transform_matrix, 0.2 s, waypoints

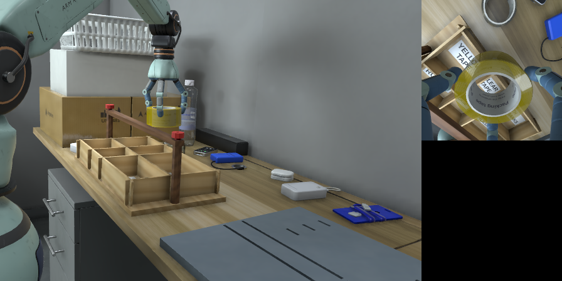R 468 407 169, 2 -3 -100, 41 -91 3, 97, tips 0 -54 146, 49 30 146, -50 30 146. Base. Camera -62 -661 325, 54 82 -20, 84 -54 6
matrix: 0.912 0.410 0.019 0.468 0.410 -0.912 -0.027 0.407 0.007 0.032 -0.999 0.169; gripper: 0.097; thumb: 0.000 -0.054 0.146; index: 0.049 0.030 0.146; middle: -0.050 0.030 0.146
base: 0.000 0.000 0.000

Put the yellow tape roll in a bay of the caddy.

matrix: 0.877 0.480 0.021 0.455 0.481 -0.877 -0.025 0.437 0.007 0.032 -0.999 0.164; gripper: 0.083; thumb: 0.000 -0.035 0.144; index: 0.034 0.018 0.145; middle: -0.032 0.016 0.145
